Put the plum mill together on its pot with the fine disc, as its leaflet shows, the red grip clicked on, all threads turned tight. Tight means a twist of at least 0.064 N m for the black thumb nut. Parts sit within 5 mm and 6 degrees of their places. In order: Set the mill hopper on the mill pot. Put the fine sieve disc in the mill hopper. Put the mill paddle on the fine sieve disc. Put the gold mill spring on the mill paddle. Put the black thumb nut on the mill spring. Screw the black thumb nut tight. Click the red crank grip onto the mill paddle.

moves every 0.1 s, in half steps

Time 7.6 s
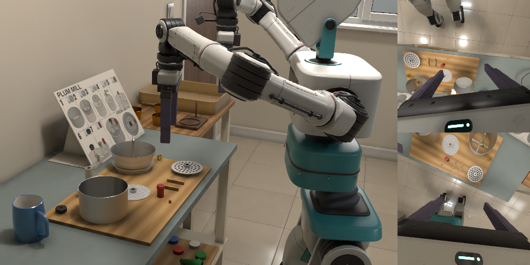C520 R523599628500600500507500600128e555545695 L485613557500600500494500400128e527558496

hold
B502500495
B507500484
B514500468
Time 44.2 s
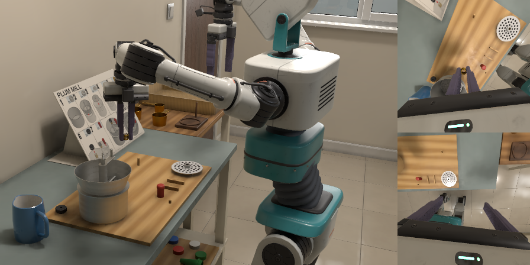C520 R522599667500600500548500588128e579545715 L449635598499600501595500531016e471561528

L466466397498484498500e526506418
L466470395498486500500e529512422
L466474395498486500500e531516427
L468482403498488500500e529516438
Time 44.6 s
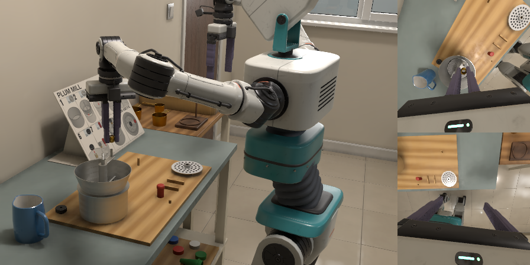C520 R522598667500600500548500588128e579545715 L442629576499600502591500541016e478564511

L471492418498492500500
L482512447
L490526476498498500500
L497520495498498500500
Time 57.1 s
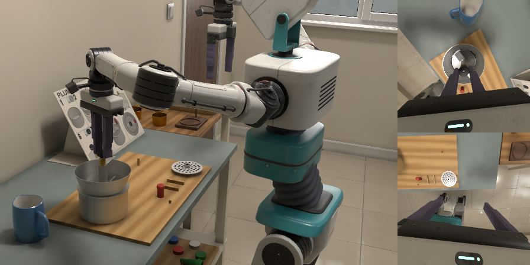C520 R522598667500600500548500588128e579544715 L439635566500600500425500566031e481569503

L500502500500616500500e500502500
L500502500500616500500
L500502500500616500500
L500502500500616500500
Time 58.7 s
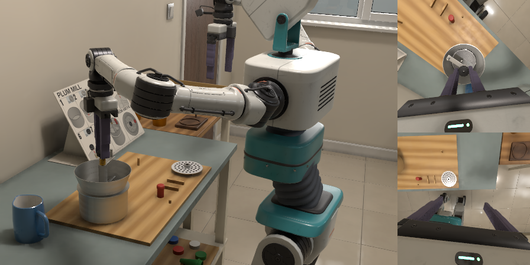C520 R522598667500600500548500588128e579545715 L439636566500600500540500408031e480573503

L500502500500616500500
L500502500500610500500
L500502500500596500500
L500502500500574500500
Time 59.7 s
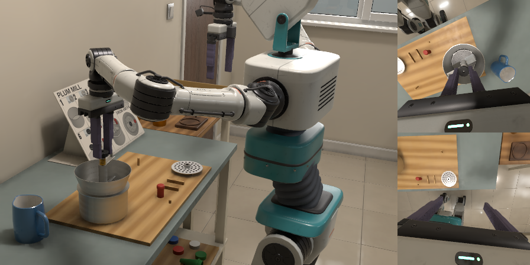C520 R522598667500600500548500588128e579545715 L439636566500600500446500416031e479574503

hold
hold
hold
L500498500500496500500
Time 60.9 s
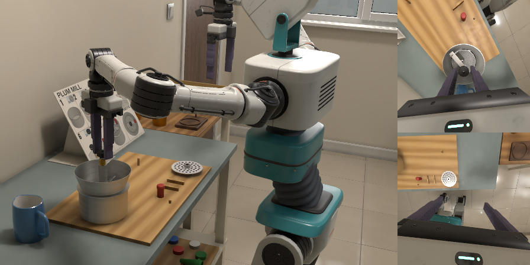C520 R522598667500600500548500588128e579544715 L439636566500600500578500438042e480573503

L500500500500388500500
L500500500500386500500
L500500500500386500500e503494497
L500500500500388502500
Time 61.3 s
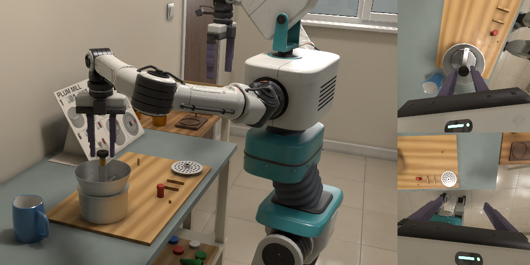C520 R522598667500600500548500588128e579544715 L439636566500600500598500518042e480571503

L500500500500388502500
L500500500500388500500
L500500500500386500500e500492502
L500500500500386500500
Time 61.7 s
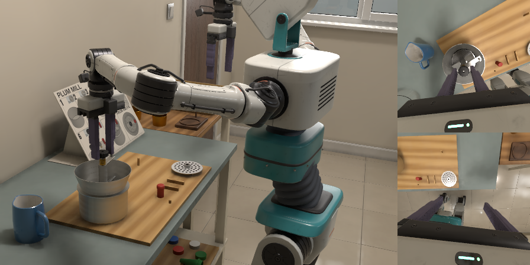C520 R522598667500600500548500588128e579544715 L439636566500600500560500580042e480570503

L500500500500388500500
L500500500500388500500e502492502
L500500500500388500500
L500500500500388500500
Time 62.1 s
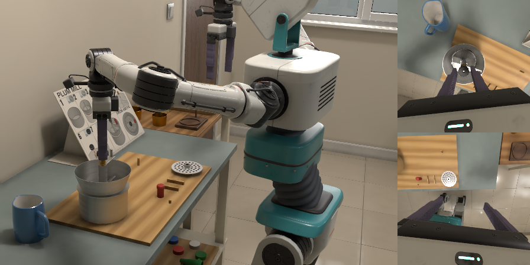C520 R522599667500600500548500588128e579545715 L439636566500600500470500595042e480569503

L500500500500386500500
L500500500500386500500e502488502
L500500500500388500500
L500500500500388500500
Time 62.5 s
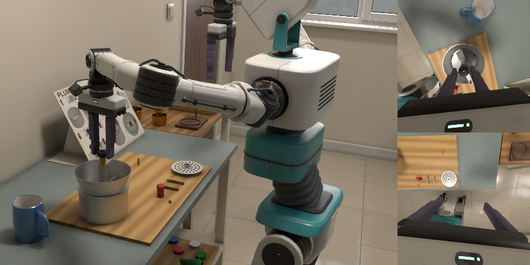C520 R522598667500600500548500588128e579544715 L439636566500600500409500540042e481568503

L500500500500398500500
L500500500500414500460
L500500500500446500460
L500500500500480500460
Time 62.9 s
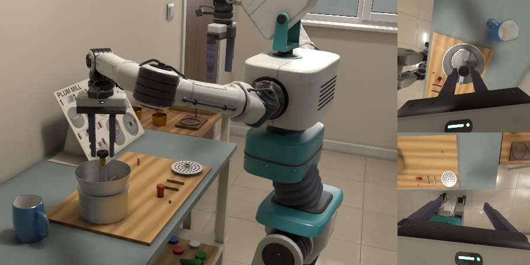C520 R522598667500600500548500588128e579544715 L439636566500600500401500489032e481568503

L500500500500496500462
L500500500500504500500
L500500500500540500500e500496502
L500500500500586500500
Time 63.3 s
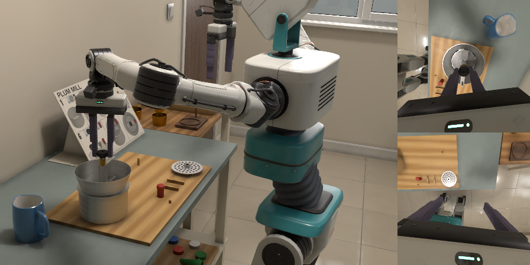C520 R522599667500600500548500588128e579545715 L439636566500600500400500509031e481567503

L500500500500610500500
L500500500500614500500
L500500500500614500500e498502500
L500500500500616500500
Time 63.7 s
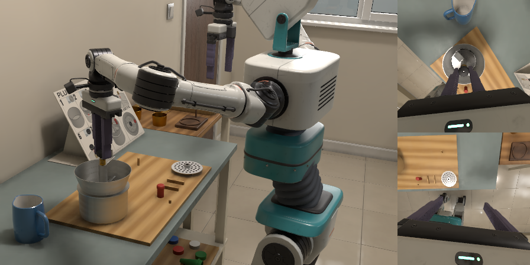C520 R522598667500600500548500588128e579544715 L439636566500600500442500581031e481569503

L500500500500616500500
L500500500500616500500
L500500500500616500500e500502500
L500500500500616500500
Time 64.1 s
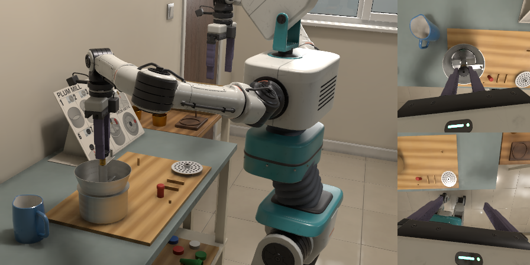C520 R522599667500600500548500588128e579544715 L439636566500600500525500597031e480570503

L500500500500614500500
L500500500500614500500e500504498
L500500500500616500500
L500500500500616500500
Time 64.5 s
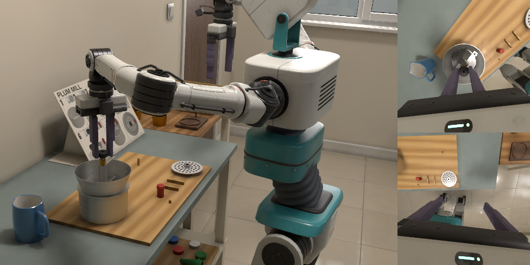C520 R522598667500600500548500588128e579544715 L439636566500600500585500553031e480571503

L500500500500616500500e502502498
L500500500500616500500
L500500500500616500500
L500500500502616500500
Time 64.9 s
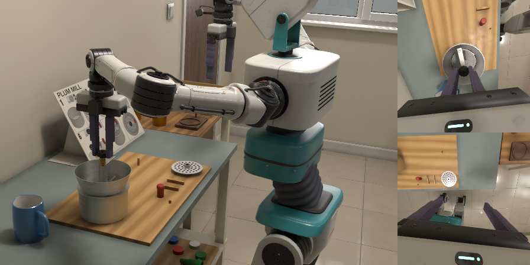C520 R522598667500600500548500588128e579544715 L439636566500600500591500459031e480572503

L500500500500614500500e502500498
L500500500500614500500
L500500500500616500500
L500500500500616500500
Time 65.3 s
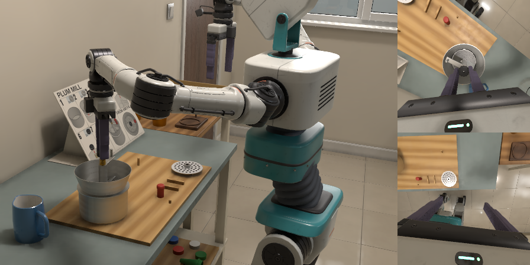C520 R522598667500600500548500588128e579544715 L439636566500600500528500404031e480573503

L500500500500616500500e500500500
L500500500500614500500
L500500500500604500500
L500500500500588500500
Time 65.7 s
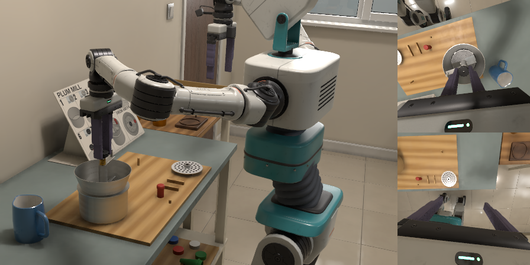C520 R522598667500600500548500588128e579544715 L439636566500600500450500413031e479574503

L500500500500556500500
hold
hold
L500500500500500500512
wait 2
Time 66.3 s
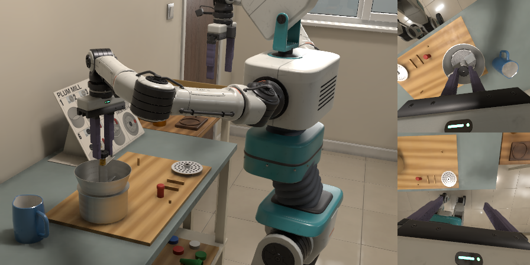C520 R522598667500600500548500588128e579544715 L439636566500600500437500423031e479574503

hold
hold
hold
L500500500500498500500
L500500500500462500500e502492500
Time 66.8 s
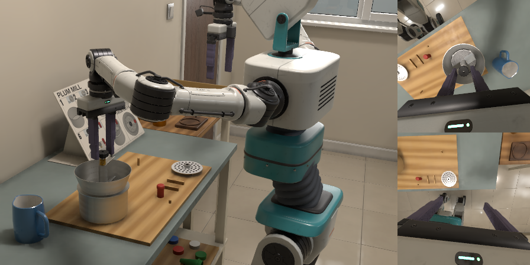C520 R522598667500600500548500588128e579544715 L439636566500600500437500422043e479574503

L500500500500414500500
L500500500500390500500
L500500500500386500500
L500500500500384500500e502494500
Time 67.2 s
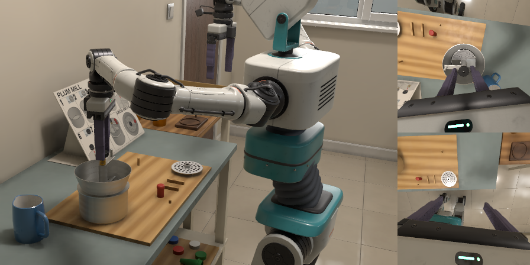C520 R522598667500600500548500588128e579544715 L439636566500600500505500400043e479573503

L500500500500384500500
L500500500500384500500
L500500500502384500500e502494500
L500500500502386500500
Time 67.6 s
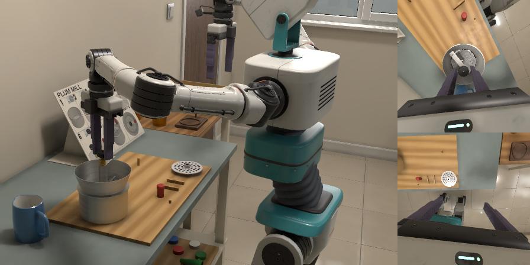C520 R522598667500600500548500588128e579544715 L439636566500600500580500440043e480572503

L500500500500386500500
L500500500500384500500
L500500500500384500500e502494500
L500500500500384500500
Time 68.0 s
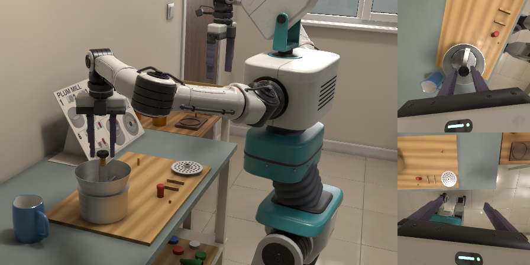C520 R522598667500600500548500588128e579544715 L439636566500600500598500522043e480571503

L500500500500384500500
L500500500500386500500e502490502
L500500500500386500500
L500498500500384500500
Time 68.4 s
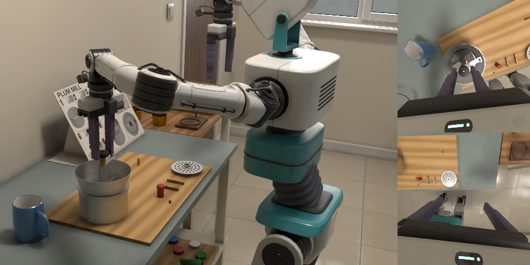C520 R522599667500600500548500588128e579545715 L439636566500600500547500588043e480570503

L500500500500384500500
L500500500500384500500
L500500500500384500500e501488504
L500500500500386500500
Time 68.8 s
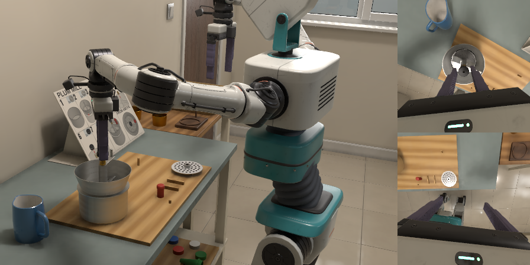C520 R522598667500600500548500588128e579544715 L439636566500600501472500596043e481569503

L500500500500386500500
L500502500500384498500
L500500500500386498500
L500500500500396500500e501490504
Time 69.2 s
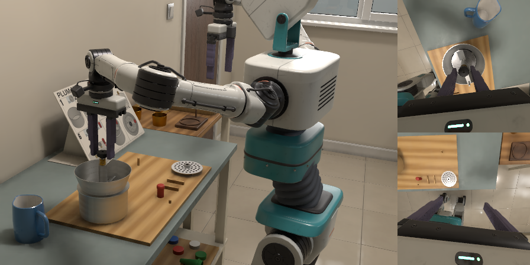C520 R522598667500600500548500588128e579544715 L439636566500600500409500541043e481568503

L500500500500412500460
L500498500500444500460
L500500500500478500460
hold
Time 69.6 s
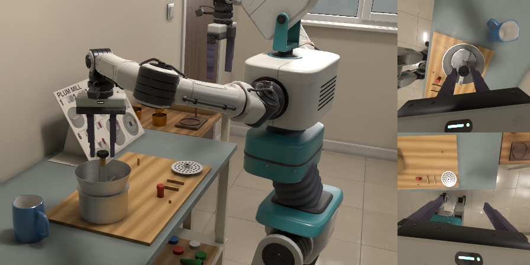C520 R522598667500600500548500588128e579544715 L439636566500600500401500488042e481567503

L500500500500502500460
hold
L500500500500504500500
L500500500500538500500
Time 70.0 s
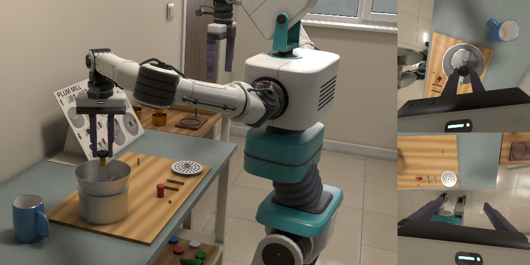C520 R522598667500600500548500588128e579544715 L439636566500600500401500490031e481567503

L500500500500584500500
L500500500500610500500e498504500
L500500500500614500500
L500500500500614500500
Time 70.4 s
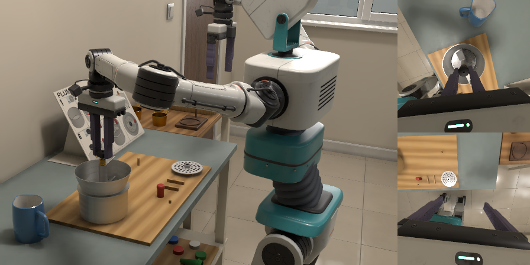C520 R522598667500600500548500588128e579544715 L439636566500600500419500559031e481568503

L500500500500616500500e500506498
L500500500500616502500
L500500500500616502500
L500500500500616500500e500500500
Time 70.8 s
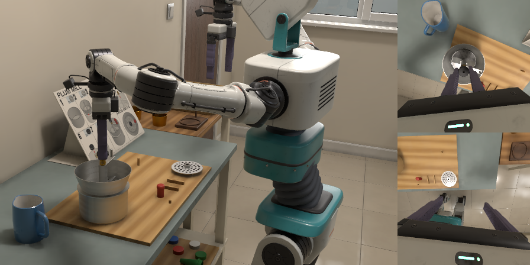C520 R522599667500600500548500588128e579544715 L439636566500600500482500598031e480570503

L500500500500616500500
L500500500500616500500
L500500500500614500500
L500500500500614500500e500500500
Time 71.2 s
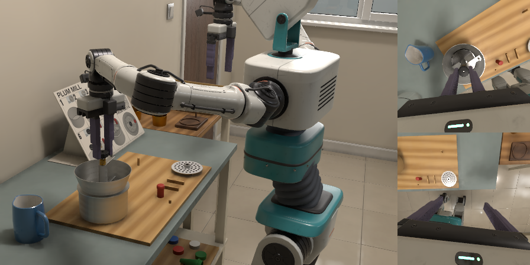C520 R522598667500600500548500588128e579544715 L439636566500600500571500570031e480571503

L500500500500616500500
L500500500500616500500
L500500500500616500500
L500500500500616500500e500500500
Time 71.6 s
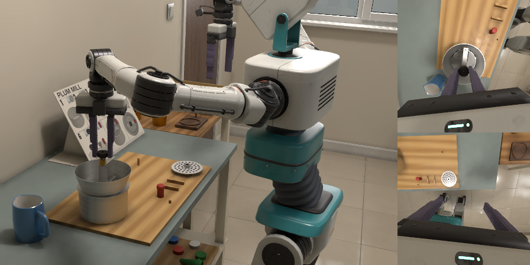C520 R522598667500600500548500588128e579544715 L439636566500600500600500491031e480572503

L500500500500616500500
L500500500500616500500
L500502500500614500500
L500502500500614500500e500502500
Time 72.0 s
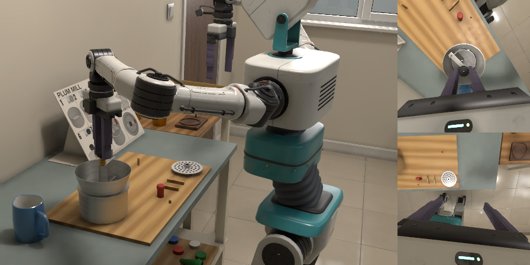C520 R522598667500600500548500588128e579544715 L439636566500600500557500418031e480573503

L500502500500616500500
L500502500500616500500
L500502500500614500500
L500502500500604500500e500500500
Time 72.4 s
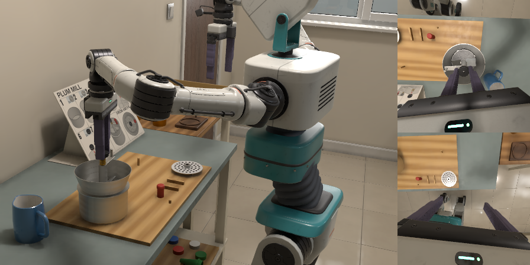C520 R522598667500600500548500588128e579545715 L439636566500600500475500403031e479574503

L500502500500588500500
L500500500500556500500
L500500500500522500500
hold
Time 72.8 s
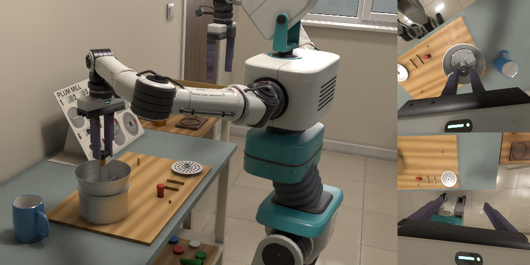C520 R522598667500600500548500588128e579545715 L439636566500600500436500423031e480574503

hold
L500500500500500500512
hold
hold
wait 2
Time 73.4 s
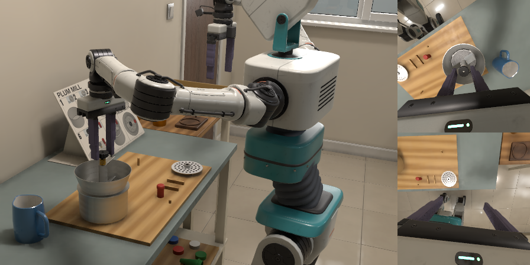C520 R522598667500600500548500588128e579545715 L439636566500600500436500423043e480574503

hold
L500500500500482500500
L500500500500438500500
L500500500500400500500
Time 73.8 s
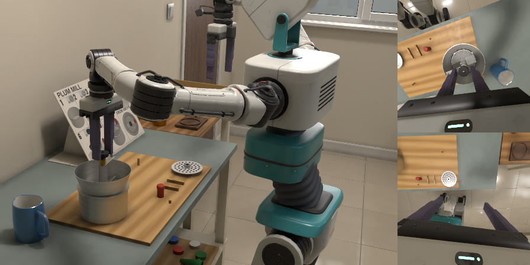C520 R522598667500600500548500588128e579545715 L439636566500600500463500407043e480574503

L500500500500386500500e502492500
L500500500500384500500
L500500500500384500500
L500502500500384500500e502494500
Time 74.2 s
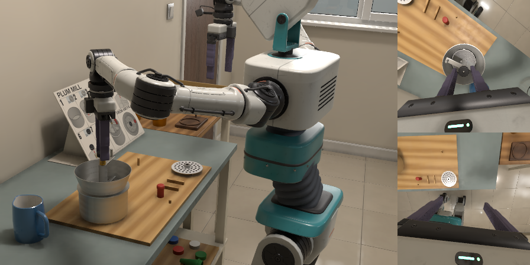C520 R522598667500600500548500588128e579544715 L439636566500600500537500407043e480573503

L500500500502384500500
L500498500502384500500
L500500498500384500500
L500500500500386500500e500492502
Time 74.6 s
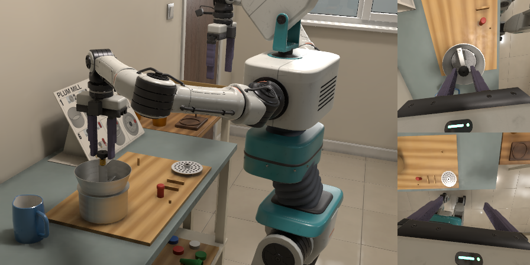C520 R522598667500600500548500588128e579545715 L439637566500600500598500479043e480572503

L500500500500386500500
L500500500500384500500
L500502500500384500500
L500500500500384500500e502494500
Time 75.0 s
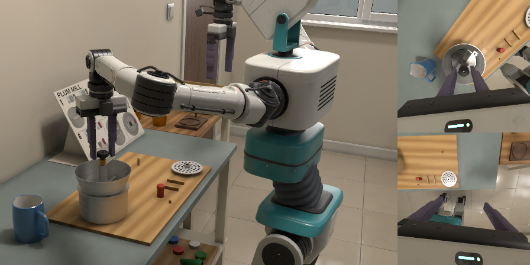C520 R522598667500600500548500588128e579544715 L439637566500600500579500561043e480571503

L500500500500384500500
L500498502500384500500
L500500500500384500500e502494500
L500500500500386500500
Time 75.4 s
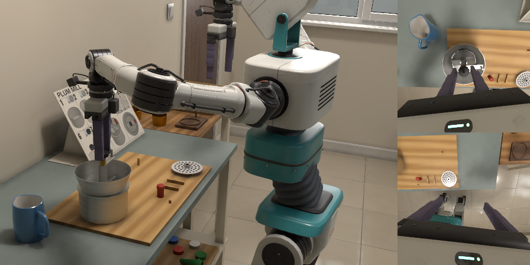C520 R522598667500600500548500588128e579544715 L439636566500600500515500599043e480570503

L500500500500386500500
L500500500500384500500e502490502
L500500500500384500500
L500498500500384500500
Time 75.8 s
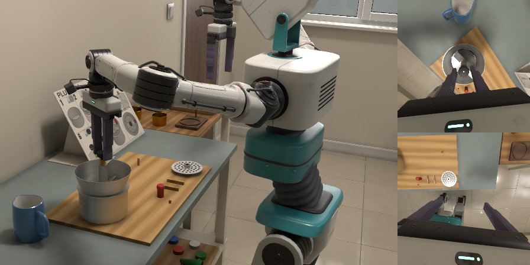C520 R522599667500600500548500588128e579545715 L439636566500600500427500568043e481569503

L500500500500384500500
L500500500500390500500e501490504
L500500500500404500500
L500500500500428500460
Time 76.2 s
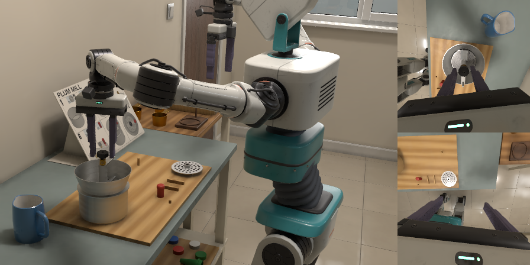C520 R522598667500600500548500588128e579545715 L439636566500600500400500498043e481567503

L500502500500462498460
L500502500500488498460
L500500500
L500500500500502500463
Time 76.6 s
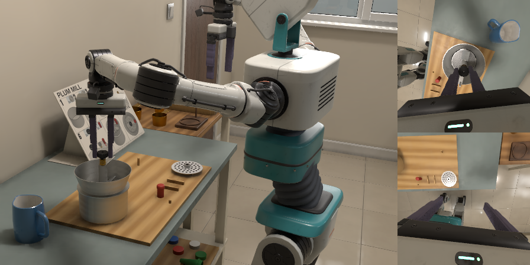C520 R522598667500600500548500588128e579545715 L439637566500600500401500488031e481567504

hold
L500498500500518500500
L500500500500562500500
L500500500500600502500
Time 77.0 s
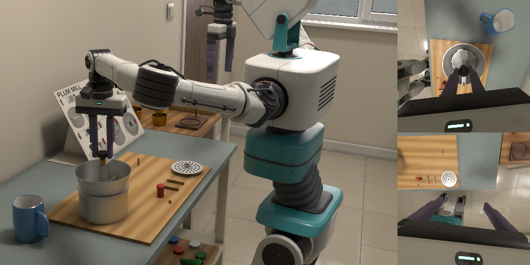C520 R522598667500600500548500588128e579545715 L439637566501600500400501509030e481568504

L500500500500614502500e502500498
L500500500500614500500
L500500500500614500500
L500500500500616500500
